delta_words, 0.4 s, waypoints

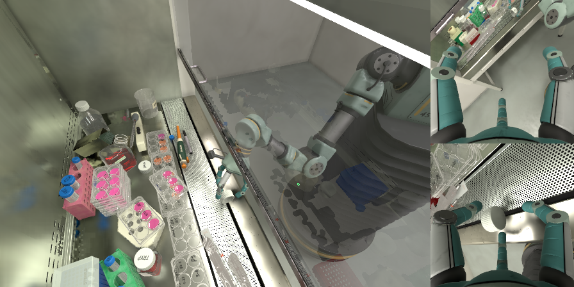R 40 647 344, -31 84 -44, 50 54 68, 79, tips 0 -47 147, 40 24 146, -41 24 147. L 570 448 165, -86 50 2, 1 -2 100, 142, tips 0 82 147, 71 -41 147, -71 -41 147. Camera 677, 1 76 66, 100 -1 0

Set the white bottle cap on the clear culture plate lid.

R left 5 down 2 away 1 ccw 2 tipleft 1 close 23t500513500i490494500m510494500 L right 0 tipaway 0
